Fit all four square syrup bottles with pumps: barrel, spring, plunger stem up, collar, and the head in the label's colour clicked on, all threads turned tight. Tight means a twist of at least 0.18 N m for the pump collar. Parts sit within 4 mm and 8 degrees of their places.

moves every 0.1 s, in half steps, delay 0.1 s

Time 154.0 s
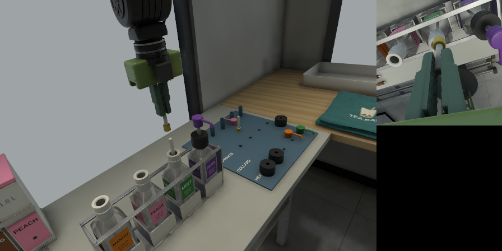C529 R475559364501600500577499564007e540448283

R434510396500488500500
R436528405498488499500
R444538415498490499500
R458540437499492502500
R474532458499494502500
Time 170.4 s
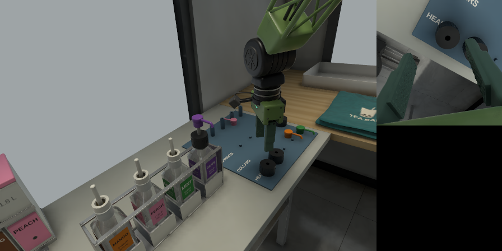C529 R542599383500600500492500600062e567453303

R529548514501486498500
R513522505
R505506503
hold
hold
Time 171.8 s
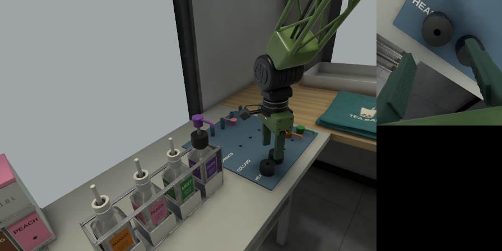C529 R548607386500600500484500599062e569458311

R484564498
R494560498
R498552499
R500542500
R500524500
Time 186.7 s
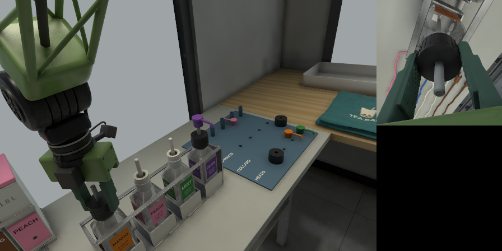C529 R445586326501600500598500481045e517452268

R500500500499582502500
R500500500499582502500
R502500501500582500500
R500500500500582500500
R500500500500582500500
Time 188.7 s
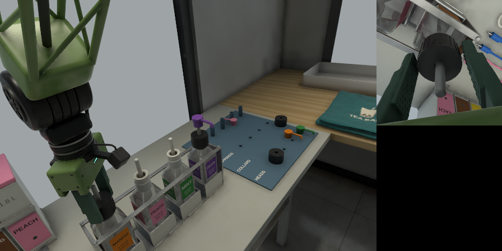C529 R445586326500600500510500400054e517452268

R500500500500418500500
R500500500500418500500
R500500500500418500500
R500500500500418500500
R500500500500418500500
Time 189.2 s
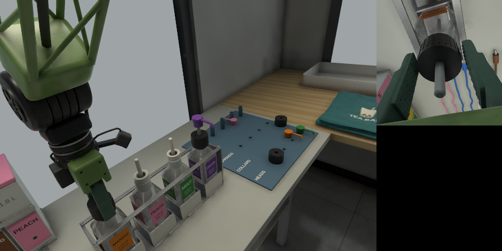C529 R445586326500600500576500434054e517452268

R500500500500418500500
R500500500500418500500
R500500500500418500500
R500500500500418500500
R500500500500418500500
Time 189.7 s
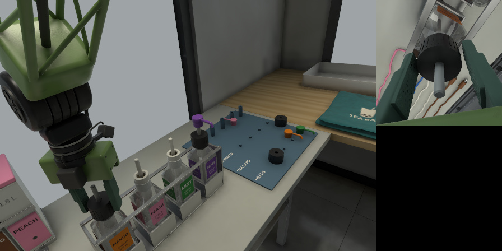C529 R445586326500600500600500505054e517452268

R500500500500420500500
R500500500500420500500
R500500500500418500500
R500500500500418500500
R500500500500418500500
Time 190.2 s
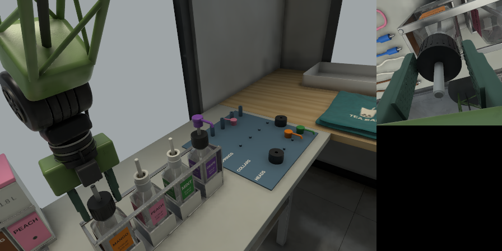C529 R445586326500600500575500566054e517452268

R500500500500418500500
R500500500500418500500
R500500500500418500500
R500500500500434500486
R500500500500466500500
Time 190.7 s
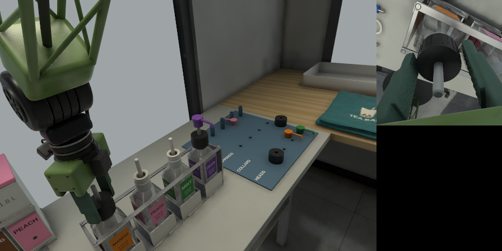C529 R445586326500600500501500600054e517452268

R500500500500490500500
hold
hold
hold
hold
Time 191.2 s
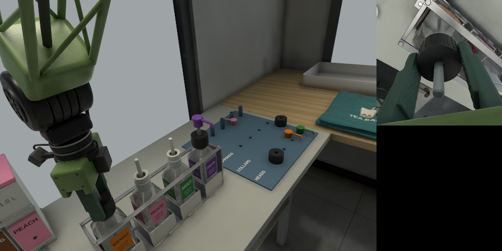C529 R445586326500600500486500599045e517452268

hold
R500500500500516500493
R500500500500548500504
R500500500500572500500
R500500500500582500500
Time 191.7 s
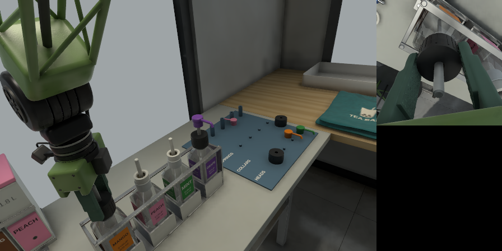C529 R445586326500600500501500600045e517452268

R500500500500582500500
R500500500500582500500
R500500500500582500500
R500500500500584500500
R500500500500584500500
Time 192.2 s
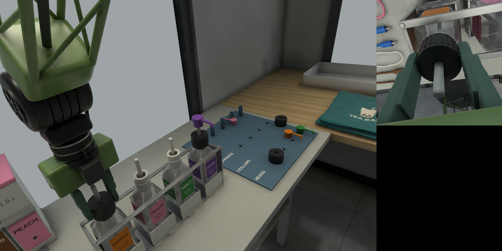C529 R445586326500600500564500577045e517452268

R500500500500582500500
R500500500498582499500
R500500500498582499500
R500500500500582500500
R500500500500584500500
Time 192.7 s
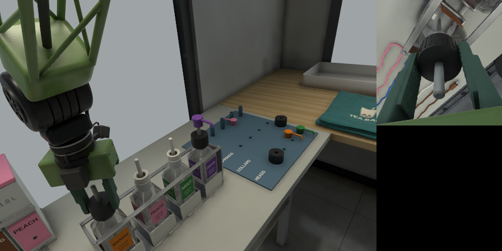C529 R445586326500600500600500504045e517452268

R500500500500584500500
R500500500500582500500
R500500500500582500500
R500500500500582500500
R500500500500582500500
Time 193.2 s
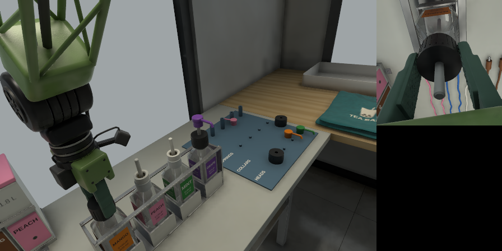C529 R445586326500600500579500439045e517452268

R500500500500584500500
R500500500500580500500
R500500500500574500500
R500500500500564500500
R500500500500552500500
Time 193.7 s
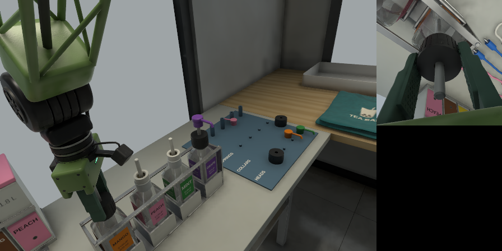C529 R445586326500600500510500401045e517452268

R500500500500546500500
R500500500500546500500
R500500500500544500500
R502500501498544499500
R500500500500536500500
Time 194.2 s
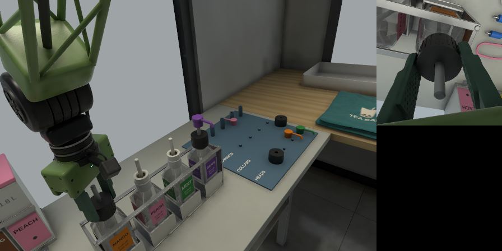C529 R445586326500600500473500404046e517452268

R500500500500520500500
hold
hold
R500500500500504500511
hold
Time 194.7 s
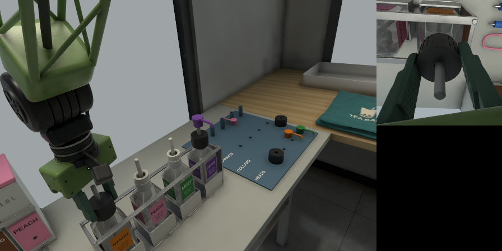C529 R445586326500600500456500410045e517452268

hold
hold
hold
hold
R500470500
R500442500
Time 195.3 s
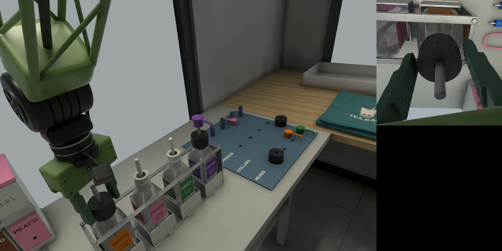C529 R445586326500600500454500411056e517452268

R502422501
R505426503500496500500
R527438515500486500500
R553454533500472500506
R581470552500460500500
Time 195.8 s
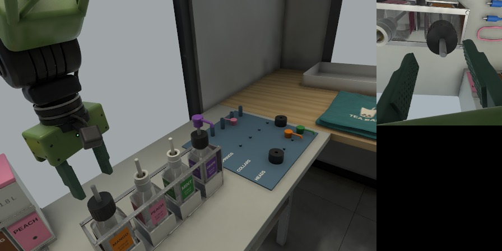C529 R447569327500600500458500409056e524446264

R599472563500452500500
R608474568500450500500
R608480568500450500500
R610486568501448498500
R612492571501448498500
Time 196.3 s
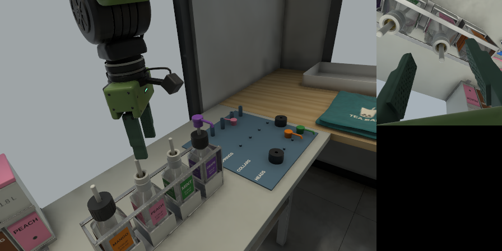C529 R473562343499600500499500400062e540441268

R610498570500448500500
R610502568500448500500
R610508568501448498500
R610516570501448498500
R608522568502448501500
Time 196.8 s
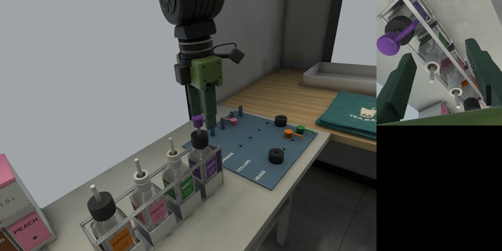C529 R502562362500600500546500411062e554440277

R606532567502448501500
R605542565501448498500
R601552564501448498500
R596562560500448500500
R591572557500448500500
